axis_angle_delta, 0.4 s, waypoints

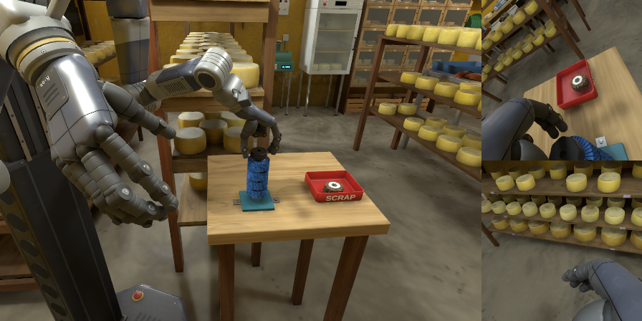R 408 -175 333, 50 47 -73, 46 -85 -24, 96, tips 15 -12 123, 21 106 124, 4 106 125, -13 107 122, -28 104 102. L 415 218 163, 0 0 -100, -73 -68 0, 60, tips 15 -9 124, 24 -84 126, 7 -84 125, -10 -40 66, -22 -39 60. Base. Camera 573 -403 485, -28 83 -48, 95 33 2

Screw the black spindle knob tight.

right position: 0.0 0.1 0.0; rotation: -0.91 -0.41 0.06 0.1
left position: -0.2 0.0 0.0; rotation: -0.35 0.47 -0.81 0.1; gripper: 5.9; thumb: 0.1 -0.1 0.0; index: 0.1 0.0 0.0; ring: 0.0 0.0 0.0; little: 0.0 0.0 0.0
base: 0.0 0.0 0.0
